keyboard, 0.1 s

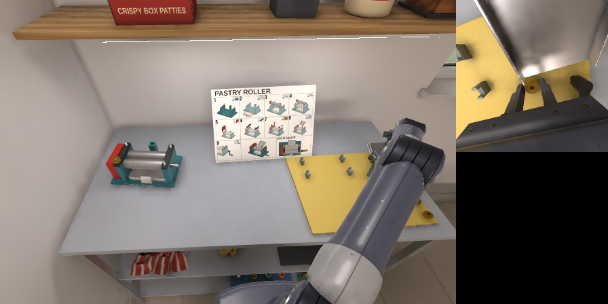R 580 691 545, 0 100 0, 100 0 9, 32. Base. Head -3 46. Camera 718, 0 72 69, 100 0 0

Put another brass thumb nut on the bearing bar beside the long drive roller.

> x32
